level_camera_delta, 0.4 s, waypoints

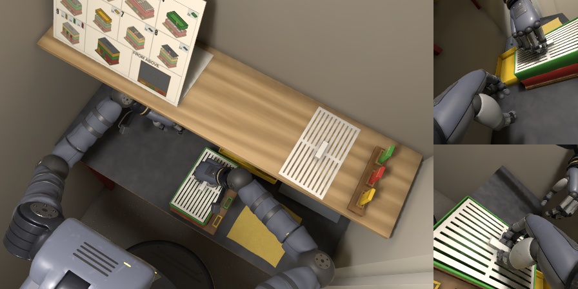R -6 1273 336, -1 100 3, -86 -2 51, 9, tips 16 34 124, 22 58 125, 4 58 125, -13 52 121, -27 53 110. L -120 1233 507, 17 98 -3, -97 17 17, 34, tips 15 -22 125, 21 -71 125, 4 -71 125, -12 -72 121, -27 -73 110. Base. Camera 2115, 2 94 35, 100 -3 0

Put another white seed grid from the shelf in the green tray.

R501508499500500500491t501518493i499488495m501493497r500500500l500500500 L500500500500500500501t500500500i500500500m500500500r500500500l500500500
